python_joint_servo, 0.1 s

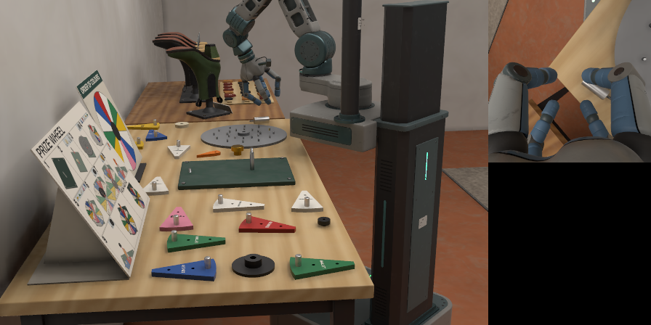R joints 9 -29 19 124 29 54 -45, 477 -52 100, -21 -38 -90, 67 61 -42, 56, tips 0 -38 158, 37 0 158, 0 37 158, -37 0 158. Torso joints 587. Base. Camera -1088 1562 552, 69 -66 -30, -69 -72 -3
arm.servo_j([0.154, -0.500, 0.334, 2.161, 0.503, 0.937, -0.792])
arm.gripper.move(0.056)
arm.move_thumb(0.000, -0.038, 0.158)
arm.move_index(0.037, 0.000, 0.158)
arm.move_middle(0.000, 0.037, 0.158)
arm.move_ring(-0.037, 0.000, 0.158)
torso.move(0.587)
base.move(0.000, 0.000, 0.000)

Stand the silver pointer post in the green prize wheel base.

arm.servo_j([0.049, -0.470, 0.496, 2.052, 0.630, 0.977, -0.590])
